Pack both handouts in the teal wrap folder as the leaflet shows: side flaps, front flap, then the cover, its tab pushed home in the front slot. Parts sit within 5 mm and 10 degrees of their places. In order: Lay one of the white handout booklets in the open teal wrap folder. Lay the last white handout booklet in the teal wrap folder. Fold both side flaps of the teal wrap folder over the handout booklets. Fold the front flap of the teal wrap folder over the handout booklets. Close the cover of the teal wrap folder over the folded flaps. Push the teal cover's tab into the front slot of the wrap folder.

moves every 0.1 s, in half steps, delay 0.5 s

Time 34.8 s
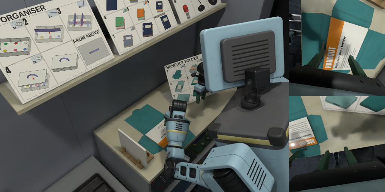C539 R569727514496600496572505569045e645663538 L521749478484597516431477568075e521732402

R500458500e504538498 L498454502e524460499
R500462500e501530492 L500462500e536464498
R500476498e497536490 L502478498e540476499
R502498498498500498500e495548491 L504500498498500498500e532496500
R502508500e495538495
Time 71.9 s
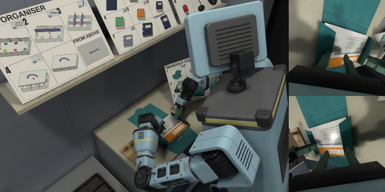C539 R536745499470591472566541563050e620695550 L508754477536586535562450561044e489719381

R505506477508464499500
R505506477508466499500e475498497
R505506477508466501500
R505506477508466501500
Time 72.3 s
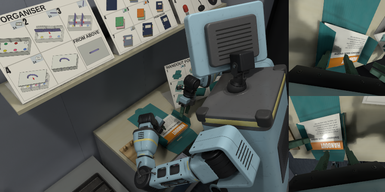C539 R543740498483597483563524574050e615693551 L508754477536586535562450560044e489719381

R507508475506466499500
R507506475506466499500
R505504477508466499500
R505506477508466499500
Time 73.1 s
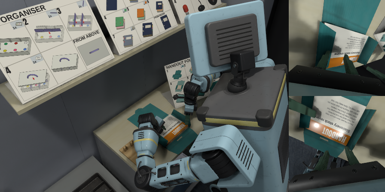C539 R546743487492599487516514598050e604694549 L508754477536586535562450560044e489718381

R505506477506466499500
R505506477508466501500
R505506477508466501500
R505506477508466499500e464496488
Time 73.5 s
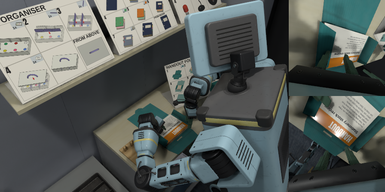C539 R547744482494599492491508599050e598696547 L508754477536586535562450560044e489718381

R505506477508468499500
R505504477508468501500
R505506477506466501500
R504508479508468501500
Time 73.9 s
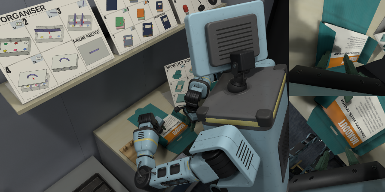C539 R549745477496600496465503594050e591697544 L508754477536586535562450560044e489718381

R496516480511480505500
R488524481513494510500
R484530484514500514500
R484528484514500514500
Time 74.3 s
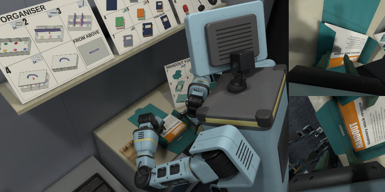C539 R550746472496600501443497582050e584697541 L508754477536586535562450560044e489719381

R489518491
R496506497
hold
hold
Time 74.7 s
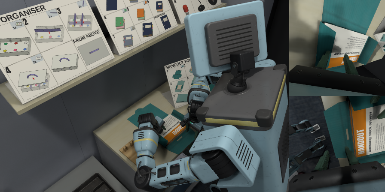C539 R549750468492599509431488572050e577699536 L508754477536586535562450560044e489719381

R500522502 L498508498
R498542504
R498544504 L500506500
R497532504 L502506502
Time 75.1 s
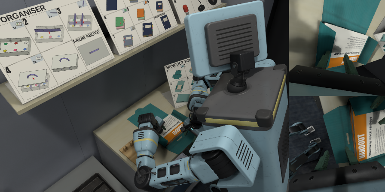C539 R547754465486598515432480571050e574701532 L508753477536586535562450560044e489719381

R495518505 L502506504
R493506507 L504508503
R493502509
R493500509 L504510503
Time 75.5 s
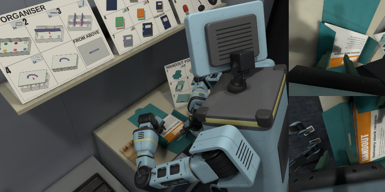C539 R547759466486598515432480571050e575703532 L508753477536586535562450560044e489719381

R495496505
R496492502
R498490502
R498490502
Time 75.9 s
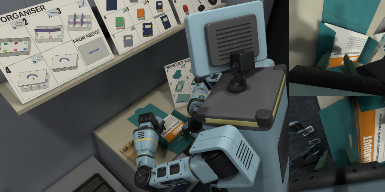C539 R546763467486598515432480571050e577705532 L508753477535587535562450561045e489718382

R498490502
R498488504e492488503
R495476507e491482505
R491466509e493480507
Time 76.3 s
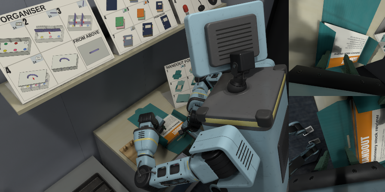C539 R545762468486598515432480571050e577704533 L508754477535587535562451561045e489718382

R489466511e497480506
R489474511e497482506
R489476511
R487478512
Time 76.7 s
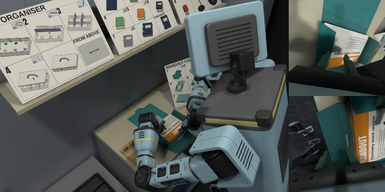C539 R545759468486598515432480571050e576702533 L508754477535587535562451561044e489719382

R486478516
R486480520
R486482520
R484484520
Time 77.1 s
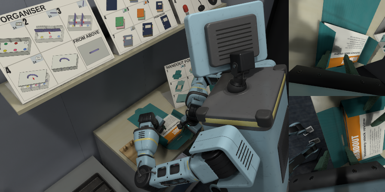C539 R543752470486598514432480571050e575698535 L508754477535587535562450561044e489719382

R485486524
R487490528
R487492530
R487494530502500502500
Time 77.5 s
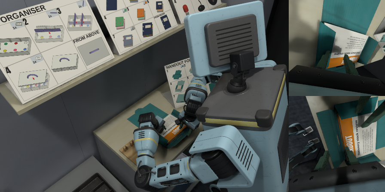C539 R541747473486598514432480571050e575695537 L508753477535587535562450561044e489719382

R487496530504500503500
R487500528507500505500
R487502528507500507500 L502510500
R489504527507500507500
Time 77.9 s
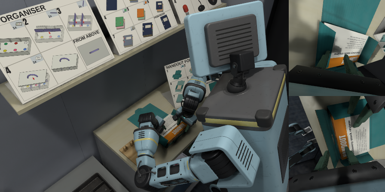C539 R538745478486598514432480571050e578691540 L508753478535587535562450561044e489719382

R486510532512500513500
R484516536518500516500
R487524530520500518500
R488528522518500518500
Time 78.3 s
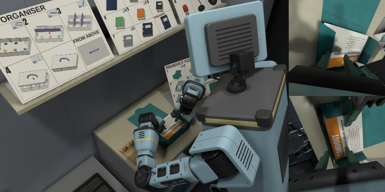C539 R535744484483597518433476570050e580689542 L508753478535587535562450561044e489719382

R493526513512500513500
R497520508
R498512504
hold
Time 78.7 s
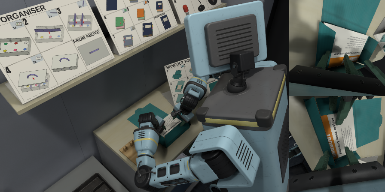C539 R532746491474593527436462567050e583689543 L508753478535587535562450561044e489719382

hold
R515482494491500489530e503480508
R531458490481500480500
R535446488477500477500
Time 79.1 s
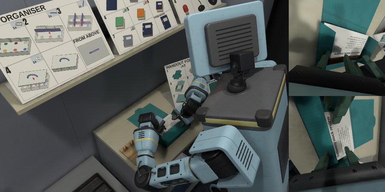C539 R531750493467588534439453564050e584692543 L508753478535587535562450561044e489719382

R537452490477500477540
R542474501475498475530
R550498514473498473500
R553510520473500473500
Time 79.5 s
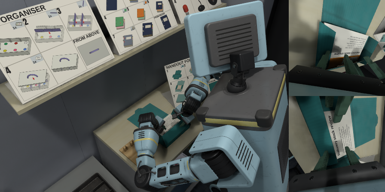C539 R533747493472591530437459566060e584691543 L508753478535587535562450561044e489719382

R555512522475500475500
R559516537482500482500
R559522553486500488500
R539538538493500493500
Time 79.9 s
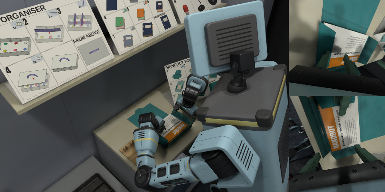C539 R542740492489599512432483571110e590685548 L508753478535587535562450561044e489718382

R509548511495500495500
R486534488e477514495
R473514475
R468502472
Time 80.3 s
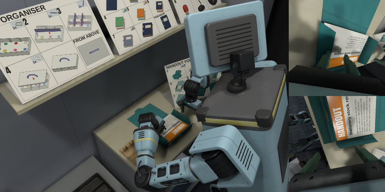C539 R555743498504600496431506572110e606684553 L508753478535587535562450561044e489719382

R471500473498500498500
R475502479496500497500
R478506483496500497500
R480508486496500497500
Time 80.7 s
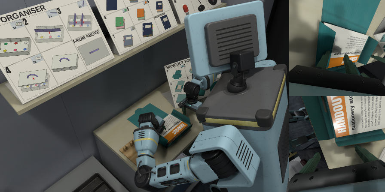C539 R556751500508599492431511571110e612686553 L508754478535587535562450561044e489719382

R481510492493500495485
R480510500491500493500
R479508509491500491469
R481504512490500487500
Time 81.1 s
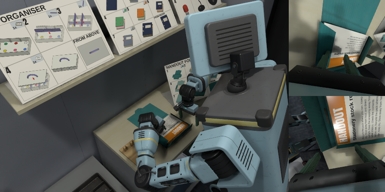C539 R550751494509599490431513571110e603688551 L508754478535587535562450561044e489719382

R482502516488500487481
R484500516489500489500
R486502516491500491483
R486506514
